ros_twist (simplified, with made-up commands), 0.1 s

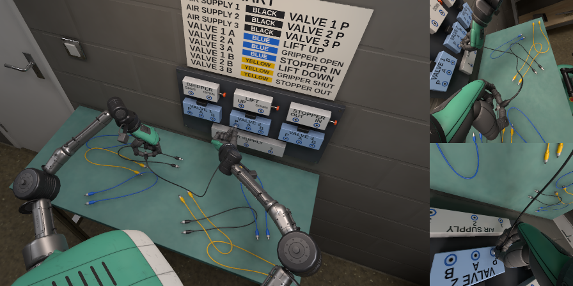R 732 -49 230, 100 -2 -1, 0 58 -81, 0, tips 15 41 124, 24 63 126, 6 49 125, -10 40 62, -21 39 57. L 530 212 222, -24 20 -95, -46 84 30, 1, tips 18 -35 106, 19 -57 107, 7 -45 63, -10 -43 56, -22 -42 51. Base. Camera 52 -222 1104, 56 20 -80, 33 -94 -1

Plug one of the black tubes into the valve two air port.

right_twist: {linear: {x: 0.025, y: -0.005, z: 0.001}, angular: {x: 0.00, y: 0.00, z: 0.00}}
right_gripper: {position: 0.000}
right_thumb: {thumb_x: -0.002, thumb_y: 0.010, thumb_z: 0.000}
right_index: {index_x: 0.000, index_y: 0.000, index_z: 0.000}
right_middle: {middle_x: 0.000, middle_y: 0.000, middle_z: 0.000}
right_ring: {ring_x: 0.000, ring_y: 0.000, ring_z: 0.000}
right_little: {little_x: -0.005, little_y: 0.000, little_z: -0.016}
left_twist: {linear: {x: 0.000, y: 0.000, z: 0.000}, angular: {x: 0.00, y: 0.00, z: 0.00}}
left_gripper: {position: 0.000}
left_thumb: {thumb_x: 0.000, thumb_y: 0.000, thumb_z: 0.000}
left_index: {index_x: 0.000, index_y: 0.000, index_z: 0.000}
left_middle: {middle_x: 0.000, middle_y: 0.000, middle_z: 0.000}
left_ring: {ring_x: 0.000, ring_y: 0.000, ring_z: 0.000}
left_little: {little_x: 0.000, little_y: 0.000, little_z: 0.000}
cmd_vel: {linear: {x: 0.000, y: 0.000}, angular: {z: 0.00}}
